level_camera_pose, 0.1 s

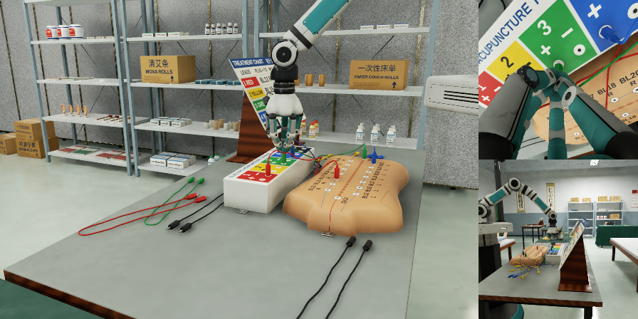R 122 262 1071, 0 100 0, 87 0 -48, 4, tips 0 -11 147, 4 -1 149, 4 7 150, -9 7 149, -7 -2 146. Base. Camera 395, 0 27 96, 100 1 0
R531565518500600500587500452004t500500500i500500500m500500500r500500500l500500500 B500500500

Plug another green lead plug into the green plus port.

R531568518500600500587500452000t500507496i489503494m493489494r510490492l507502496
